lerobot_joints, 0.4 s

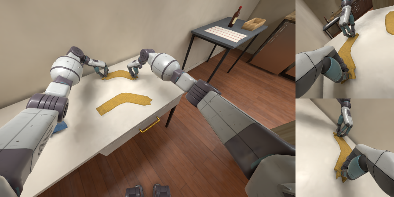R joints 83 11 -59 57 70 -56 -28, 900 86 159, 3 5 -100, 51 86 6, 0, tips 21 47 153, 30 62 155, 6 63 154. L joints 79 25 -22 41 70 -79 -71, 918 343 159, 2 -4 -100, -46 89 -5, 0, tips 21 -42 154, 29 -61 154, 6 -63 154. Torso joints 477. Base. Camera 190 -4 748, 61 -3 -80, -5 -100 0
{"right_j1.pos": 83.3, "right_j2.pos": 11.3, "right_j3.pos": -58.8, "right_j4.pos": 56.9, "right_j5.pos": 70.3, "right_j6.pos": -55.6, "right_j7.pos": -28.0, "right_grip.pos": 0, "right_thumb_x.pos": 21.0, "right_thumb_y.pos": 46.8, "right_thumb_z.pos": 153.5, "right_index_x.pos": 29.5, "right_index_y.pos": 62.5, "right_index_z.pos": 154.7, "right_middle_x.pos": 5.9, "right_middle_y.pos": 62.6, "right_middle_z.pos": 154.0, "left_j1.pos": 78.7, "left_j2.pos": 25.3, "left_j3.pos": -22.0, "left_j4.pos": 41.4, "left_j5.pos": 69.6, "left_j6.pos": -79.0, "left_j7.pos": -70.7, "left_grip.pos": 0, "left_thumb_x.pos": 20.8, "left_thumb_y.pos": -42.1, "left_thumb_z.pos": 154.0, "left_index_x.pos": 29.5, "left_index_y.pos": -60.8, "left_index_z.pos": 154.3, "left_middle_x.pos": 6.1, "left_middle_y.pos": -62.5, "left_middle_z.pos": 154.3, "t1.pos": 477.3, "forward.pos": 0.0, "left.pos": 0.0, "turn_left.pos": 0.0}

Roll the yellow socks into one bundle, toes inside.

{"right_j1.pos": 86.1, "right_j2.pos": 11.6, "right_j3.pos": -57.4, "right_j4.pos": 58.3, "right_j5.pos": 70.6, "right_j6.pos": -59.0, "right_j7.pos": -26.3, "right_grip.pos": 0, "right_thumb_x.pos": 26.0, "right_thumb_y.pos": 85.8, "right_thumb_z.pos": 135.5, "right_index_x.pos": 27.5, "right_index_y.pos": 35.5, "right_index_z.pos": 141.7, "right_middle_x.pos": 6.9, "right_middle_y.pos": 49.6, "right_middle_z.pos": 147.0, "left_j1.pos": 81.5, "left_j2.pos": 25.7, "left_j3.pos": -21.8, "left_j4.pos": 43.1, "left_j5.pos": 69.3, "left_j6.pos": -82.1, "left_j7.pos": -67.8, "left_grip.pos": 0, "left_thumb_x.pos": 25.8, "left_thumb_y.pos": -82.1, "left_thumb_z.pos": 136.0, "left_index_x.pos": 27.5, "left_index_y.pos": -35.8, "left_index_z.pos": 141.3, "left_middle_x.pos": 7.2, "left_middle_y.pos": -52.2, "left_middle_z.pos": 148.3, "t1.pos": 477.4, "forward.pos": 0.1, "left.pos": 0.0, "turn_left.pos": 0.0}
